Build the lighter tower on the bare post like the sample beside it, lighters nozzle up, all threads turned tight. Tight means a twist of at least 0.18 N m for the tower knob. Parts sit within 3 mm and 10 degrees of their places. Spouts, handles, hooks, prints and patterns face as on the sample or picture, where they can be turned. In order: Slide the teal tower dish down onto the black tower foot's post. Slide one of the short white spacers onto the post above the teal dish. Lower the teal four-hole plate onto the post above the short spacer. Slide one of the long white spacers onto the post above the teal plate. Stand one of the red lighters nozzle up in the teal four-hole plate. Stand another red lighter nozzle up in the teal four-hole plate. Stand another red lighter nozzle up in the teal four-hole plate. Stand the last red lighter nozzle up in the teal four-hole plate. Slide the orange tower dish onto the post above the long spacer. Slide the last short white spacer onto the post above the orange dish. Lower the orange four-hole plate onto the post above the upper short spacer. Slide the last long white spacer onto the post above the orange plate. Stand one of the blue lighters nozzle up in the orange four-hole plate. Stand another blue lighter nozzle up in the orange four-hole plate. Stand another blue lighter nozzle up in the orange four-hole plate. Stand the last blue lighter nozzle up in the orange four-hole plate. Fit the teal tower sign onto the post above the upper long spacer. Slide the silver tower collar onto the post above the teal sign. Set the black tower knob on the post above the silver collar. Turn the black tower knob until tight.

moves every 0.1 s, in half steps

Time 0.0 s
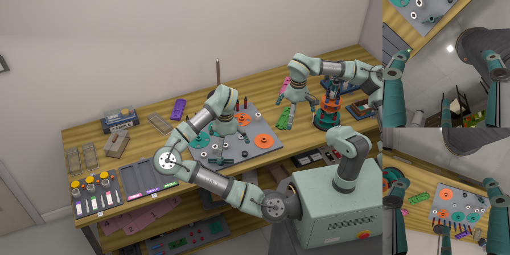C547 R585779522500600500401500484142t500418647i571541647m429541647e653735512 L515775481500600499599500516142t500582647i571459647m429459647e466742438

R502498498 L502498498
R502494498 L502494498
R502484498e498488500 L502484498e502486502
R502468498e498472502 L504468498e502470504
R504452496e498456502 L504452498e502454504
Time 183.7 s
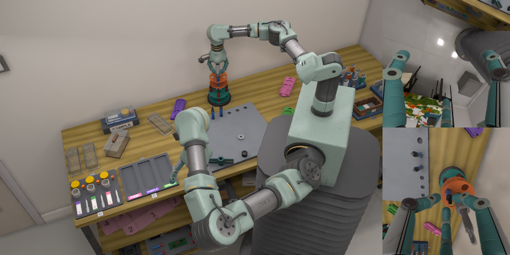C547 R513803623500600503505497600026t500479647i518511646m482511647e582738604 L491741422501600500536500593142t500582647i571459647m429459647e503708358

R503534434498486500500
R506562420498482500500
R506570414496480500500
R506570412496480500500
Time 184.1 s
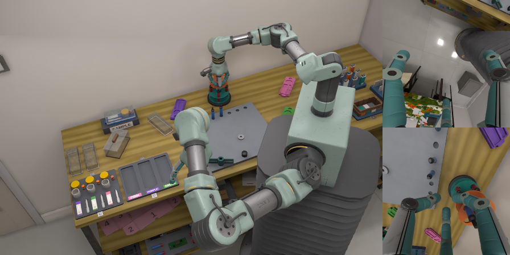C547 R514814609500600501494499600026t500479647i518511646m482511647e584742605 L490741422501600500536500593142t500582647i571459647m429459647e503708358

R504566414496482500500
R505552430498486500500
R504538450498490500500
R504520472
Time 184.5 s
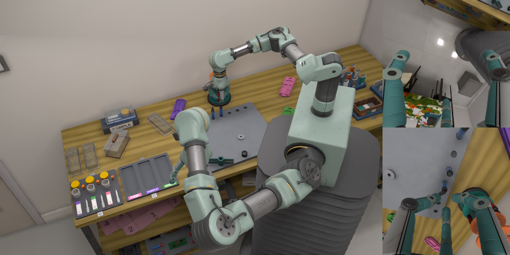C547 R514824598500600500485500599026t500479647i518511646m482511647e583747604 L490741422501600500536500593142t500582647i571459647m429459647e503708358

R503508488498496500500
hold
hold
hold
hold
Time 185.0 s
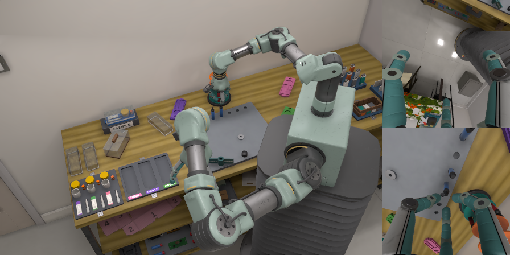C547 R514825597500600499484501599026t500479647i518511646m482511647e583748604 L490741422501600500536500593142t500582647i571459647m429459647e503708358

hold
R502520498
R502544498502500500500
R502562498
R502560500
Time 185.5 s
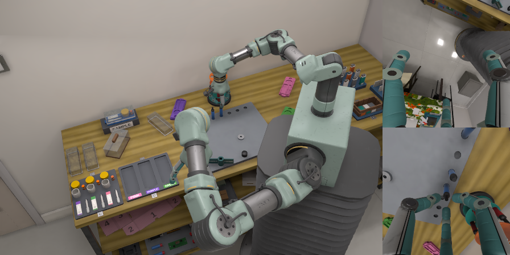C547 R514831597500600500484500599026t500479647i518511646m482511647e581751604 L491741422501600500536500593142t500582647i571459647m429459647e503708358

R502548500
R502534498
R502518498
hold
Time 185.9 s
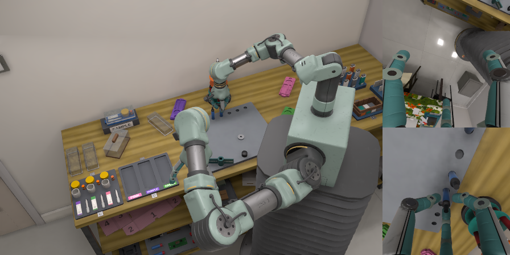C547 R514839597500600500484500599026t500479647i518511646m482511647e580755603 L490741422501600500536500593142t500582647i571459647m429459647e503708358

hold
hold
Rt500504500i497498501m504498500
Rt500505500m504497500
Rt500505500i496497500m505497500
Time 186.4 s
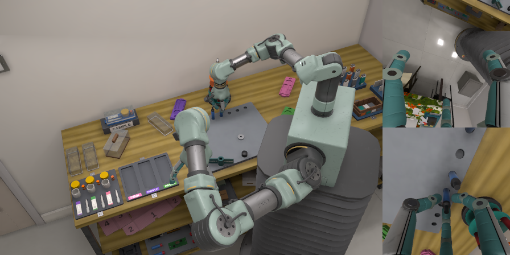C547 R514839597500600500484500599021t500482647i517510647m484509647e580755603 L490741422501600500536500593142t500582647i571459647m429459647e503708358

Rt500501499i498499499m502499499
Rt500506497i491495496m508495496
Rt500502500i497498500m501499500
Rt500504499i495497498m506497498
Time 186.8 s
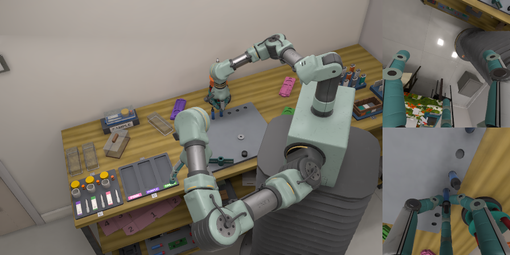C547 R514839597500600500484500599013t500486646i513507646m488507646e580755603 L490741422501600500536500593142t500582647i571459647m429459647e503708358

Rt500510495i487492492m514492492
Rt500514492i482489488m519489488
Rt500512494i485492491m514492491
Rt500510495i487493492m513493492
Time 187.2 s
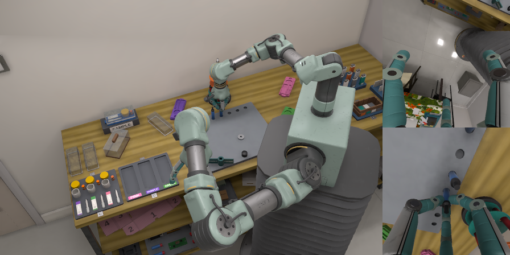C547 R514839597500600500484500599010t500487645i512507646m489506645e580755603 L490741422501600500536500593142t500582647i571459647m429459647e503708358

Ri487493493m512493493
R502494498t500509496i488494493
R502482498m511493493
R502468500
R502452500
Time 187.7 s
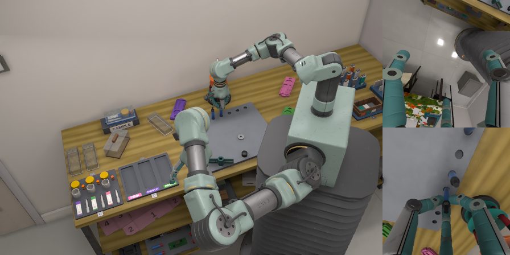C547 R514836597500600500484500599010t500487646i512507646m489506645e581754603 L490741422501600500536500593142t500582647i571459647m429459647e503708358

R504442500t500508496i489494494m511494494e506466506
R510432507500490500500
R519432517500478500500i490495494m510494494
R526434526500466500500
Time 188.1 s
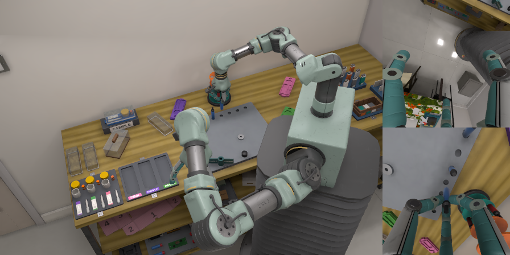C547 R516824599500600500476500597010t500487646i512507646m489506646e584748605 L490741422501600500536500593142t500582647i571459647m429459647e503708358

R530440530500460500500
R532444530500458500500
R534444533500458500500
R534444533500458500500t500509495i489494494m511493493
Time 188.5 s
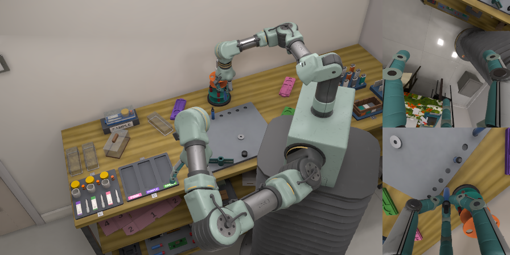C547 R522814605499600500451499587010t500487646i512507645m489506646e591744606 L491741422501600500536500593142t500582647i571459647m429459647e503708358

R534444533500458500500
R532446530500458498500
R534446533500458498500t500510495i487494493m512492493
R532446532500456500500i486493492m513492492
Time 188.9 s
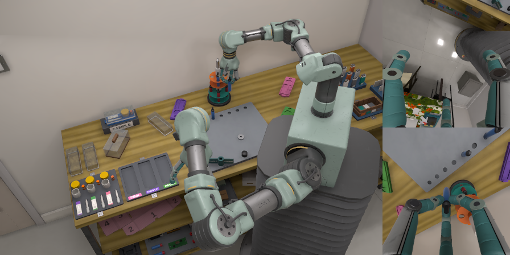C547 R528805611500600500430500571010t500487645i512507645m489506645e597741607 L491741422501600500536500593142t500582647i571459647m429459647e503708358

R530446532500458500500t500511495
R524452534500458500500
R515458537500458500500
R503466540500458500500
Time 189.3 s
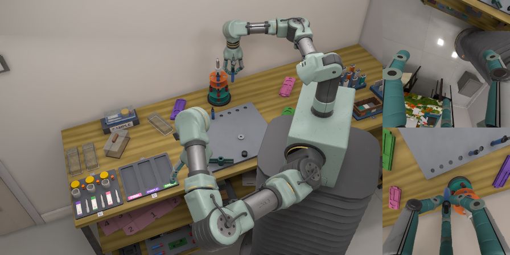C547 R531797618499600500413500550010t500487646i512507645m489506645e602739608 L491741422501600500536500593142t500582647i571459647m429459647e503708358

R491474543500456500500t500510495i487493493m512492492
R477482546502456498500
R468490550502458500500t500509495i488494493m511493493
R464496550502458500500
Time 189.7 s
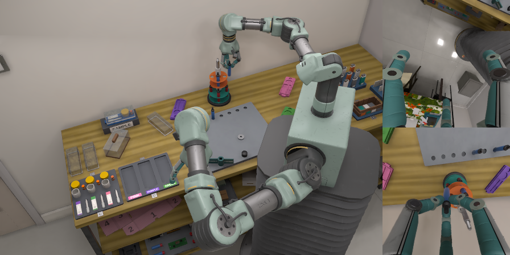C547 R527794627500600500403500525010t500487645i512507645m489506645e596738607 L490741422501600500536500593142t500582647i571459647m429459647e503708358

R464502548502460500500
R473514536502470500500m512492492
R484524523502482500500t500510495i487493493m513491492
R495520510t500511494i486492492m514491491
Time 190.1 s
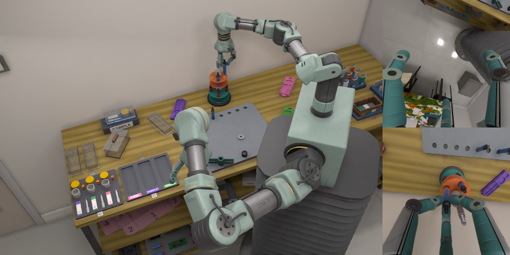C547 R522798634500600500400500507010t500487645i512507645m489506645e588741606 L490741422501600500536500593142t500582647i571459647m429459647e503708358

hold
hold
hold
hold
hold
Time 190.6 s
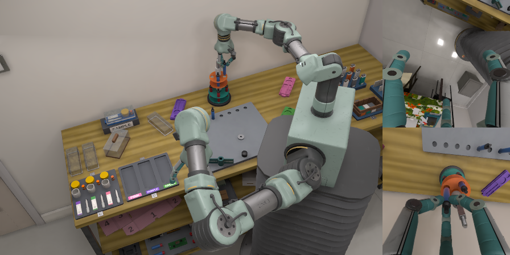C547 R522798634500600500400500507010t500487645i512507645m489506645e587741606 L491741422501600500536500593142t500582647i571459647m429459647e503708358

R500504498
R500512498500500498500
R500518498
R500522498
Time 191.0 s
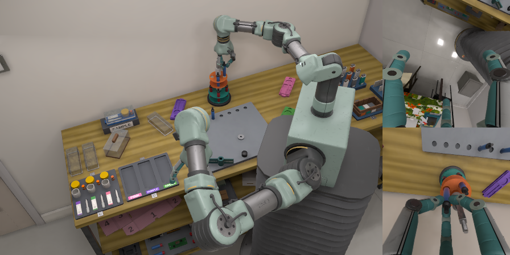C547 R521801634501600500400501507010t500487645i512507645m489506645e586742606 L491741422501600500536500593142t500582647i571459647m429459647e503708358

R500524498
R502528496
R502532496
R502536496
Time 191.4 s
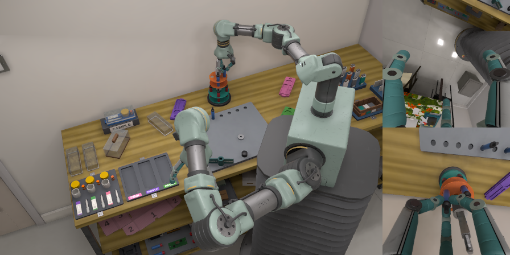C547 R521807634501600500400501507010t500487645i512507645m489506645e586745605 L491741422501600500536500593142t500582647i571459647m429459647e503708358

R502530498
R502524498
hold
hold
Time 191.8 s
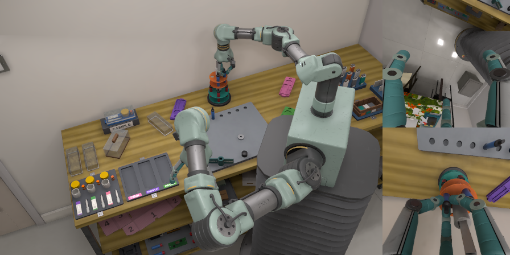C547 R521811634501600500400501507010t500487645i512507645m489506645e586747605 L490741422501600500536500593142t500582647i571459647m429459647e503708358

hold
hold
Rt500495500i503502499m498501499
Rt500488500i507504499m493504499
Rt500489499
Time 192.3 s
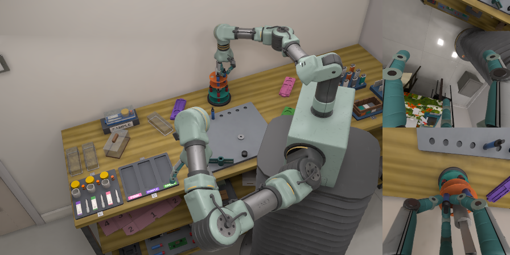C547 R521811634501600500400501507016t500482645i514508644m487507644e586747605 L490741422501600500536500593142t500582647i571459647m429459647e503708358

Rt500493500i508505500m493505499
Rt500500501i503502502m495503502
Rt500503502i500500502m498501502
Rm500500502
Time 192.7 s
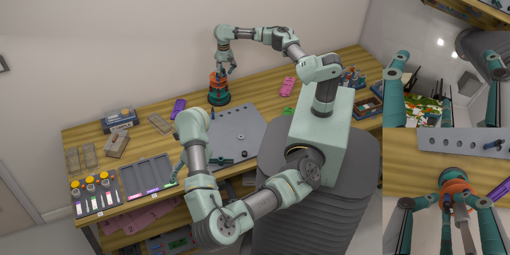C547 R521811634501600500400501507030t500477646i520512646m480512645e586747605 L491741422501600500536500593142t500582647i571459647m429459647e503708358

hold
Rt500501500
hold
hold
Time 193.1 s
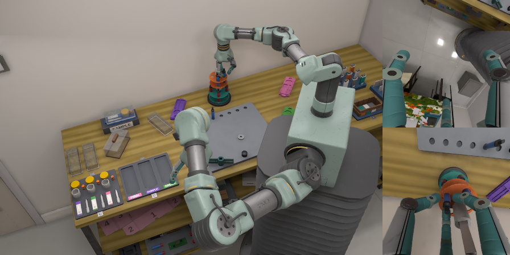C547 R521811634501600500400501507027t500479647i519511646m481511646e586747605 L490741422501600500536500593142t500582647i571459647m429459647e503708358

R502472496t500502500i499499500m501499500
R502448494t500505498i495497498m505497498
R505436484502500500500t500499500i500500501m500500501
R510444469502502500500i501501501
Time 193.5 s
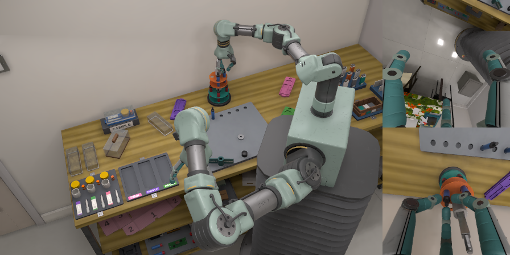C547 R521805633500600501400500507021t500482646i516509646m484509645e587744606 L490741422501600500536500593142t500582647i571459647m429459647e503708358

R518464439504506500500t500497501m498501501
R522482411506508500500e546484507
R508494392508510501500e526488504
R482496386508512503500e490488499
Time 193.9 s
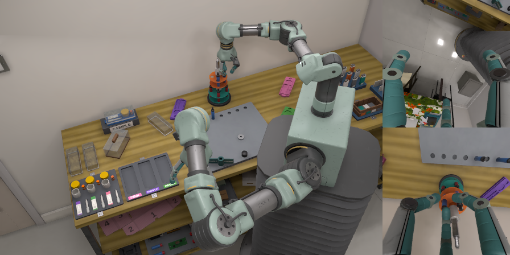C547 R524800619500600505401500512026t500479647i518511647m482510646e595741607 L491741422501600500536500593142t500582647i571459647m429459647e503708358

R452498388508512503500
R433498395506512502500
R423502402506512502500
R420506408508512503500
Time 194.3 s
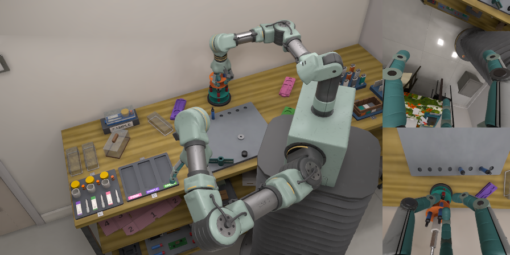C547 R514801600499600509402497519026t500479647i518511647m482510646e584740605 L490742422501600500536500593142t500582647i571459647m429459647e503708358

R418518414510512503500
R417532424510512505500
R416552442508514505500
R417568460508514505500
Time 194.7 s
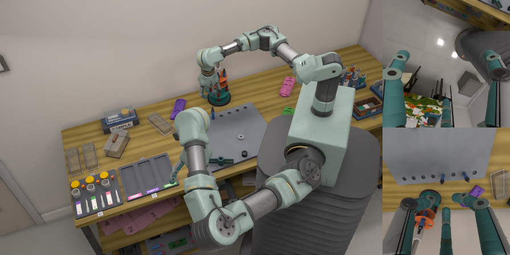C547 R498806586498599515404494527026t500479647i518511647m482510646e567741599 L490741422501600500536500593142t500582647i571459647m429459647e503708358

R421580478508512505500
R430582493508510505500
R448570502508508505500
R464552505506506504500
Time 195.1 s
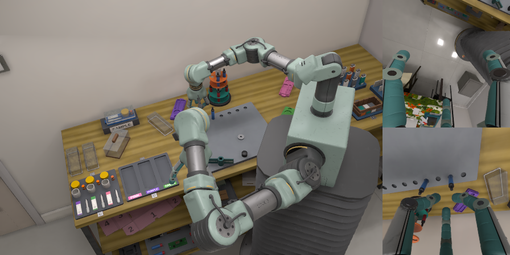C547 R485821584498598520406491533026t500479647i518511647m482510646e554750590 L490742422501600500536500593142t500582647i571459647m429459647e503708358

R482528503
hold
hold
hold
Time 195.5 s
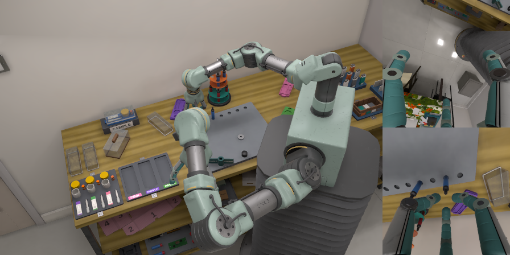C547 R482825584497598521407490534026t500479647i518511647m482510646e551753588 L490741422501600500536500593142t500582647i571459647m429459647e503708358

hold
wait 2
R502496502
hold
R504496502
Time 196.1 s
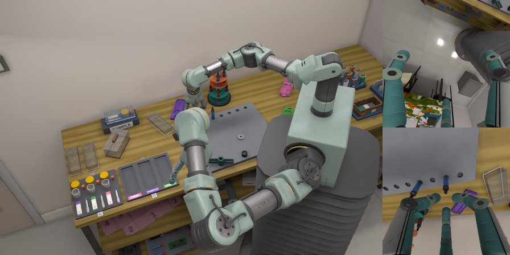C547 R482825584497598521407489534026t500479647i518511647m482510646e552753588 L490742422501600500536500593142t500582647i571459647m429459647e503708358

hold
hold
R502498500
R502502500
R502522500
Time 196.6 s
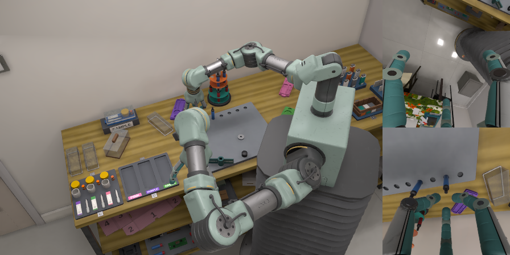C547 R482825584497598521407489534026t500479647i518511647m482510646e552753588 L490741422501600500536500593142t500582647i571459647m429459647e503708358

R502544500
R504558500
R504558500
R504548500
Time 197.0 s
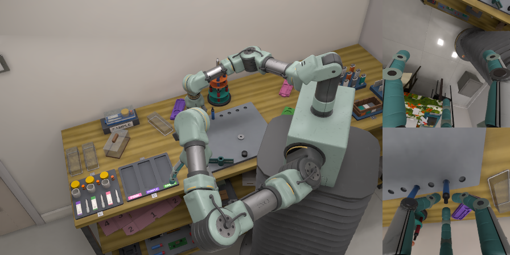C547 R482834585497598521407490535026t500479647i518511647m482510646e551758586 L490742422501600500536500593142t500582647i571459647m429459647e503708358

R502536500
R502520498
hold
hold
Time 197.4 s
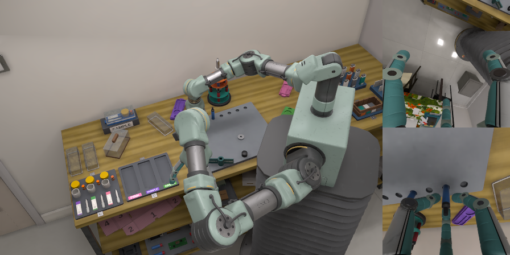C547 R482839585497598521407489534026t500479647i518511647m482510646e551762585 L490741422501600500536500593142t500582647i571459647m429459647e503708358

hold
Rt500504500i496498500m503498500
Rt500505500i495497500m504498500
Rt500505500m504498500
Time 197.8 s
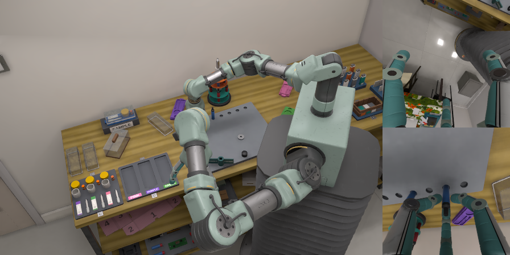C547 R482839584497598521407489534019t500483647i515509647m484509647e551762585 L490741422501600500536500593142t500582647i571459647m429459647e503708358

Rt500504500i496498500m504498500
R502496500t500506497i492495496m508496496
Rt500502500i499499500m502499500
Rt500503499i496497498m503498498
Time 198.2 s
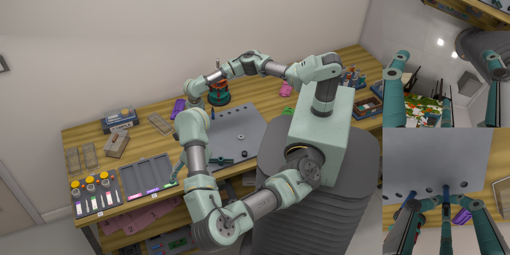C547 R482839585497598521407489534013t500485646i513507647m487508646e551762585 L490741422501600500536500593142t500582647i571459647m429459647e503708358

Rt500507497i491495495m508495496
Rt500510495i486492492m513492493
Rt500509496i489493494m511494494
Rt500508496i490494494
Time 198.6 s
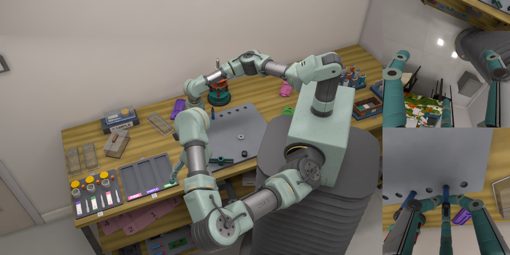C547 R482839584497598521407489534011t500487646i511507646m488507646e551761585 L490741422501600500536500593142t500582647i571459647m429459647e503708358

Rt500507497i490494495m509495495
R504494500i491495495
R504482500
R504468500m508495496
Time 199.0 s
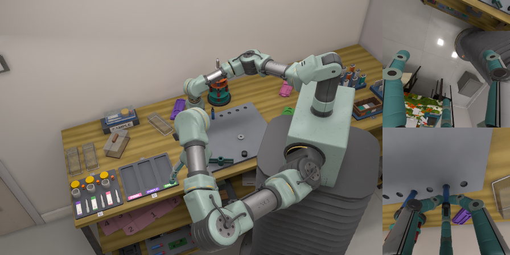C547 R482838585497598521407489534011t500486646i511507646m488507646e551761585 L490742422501600500536500593142t500582647i571459647m429459647e503708358

R502450500m508496496
R504436504500502500500t500506497i492495496
R512424523498510502500
R523416546498522502500m507496496
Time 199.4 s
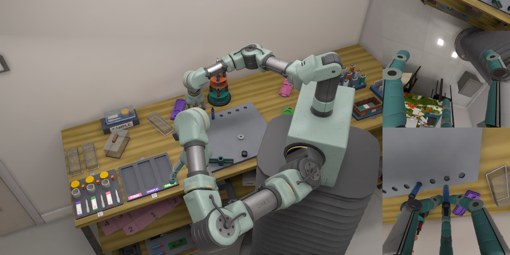C547 R483827587497598521408489538011t500486646i512507646m488507646e552755588 L490742422501600500536500593142t500582647i571459647m429459647e503708358

R533412567496532502500
R539410577496536502500
R542410583494540502500
R544412585496540500500
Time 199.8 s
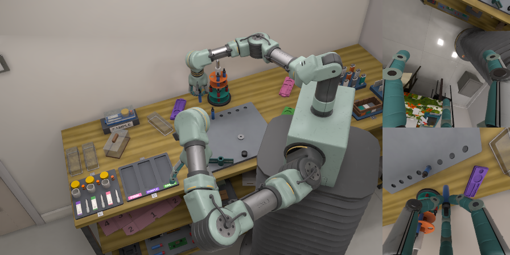C547 R490811601500598518419489558011t500486646i512507646m488507646e559746594 L490741422501600500536500593142t500582647i571459647m429459647e503708358

R544412585496542500500
R544416587496540500500
R547428594496542500500
R549446600498542500500
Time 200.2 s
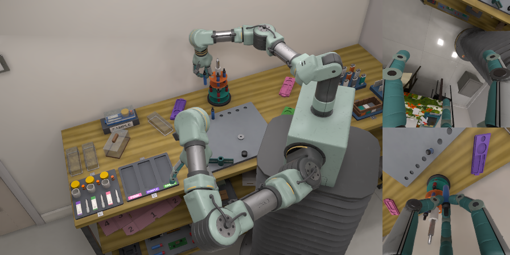C547 R497797617505599515437491577011t500486646i512507646m488507646e564738597 L490741422501600500536500593142t500582647i571459647m429459647e503708358

R551470602500540500500
R547490596500536500500
R537512569500524498500
R523524540500514498500
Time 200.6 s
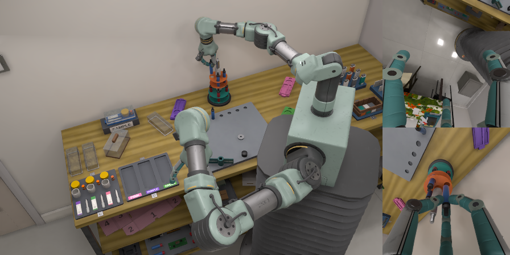C547 R505796633508599513454493589011t500486646i511507646m488507646e566737598 L491741422501600500536500593142t500582647i571459647m429459647e503708358

R509522515
R504508502
hold
hold
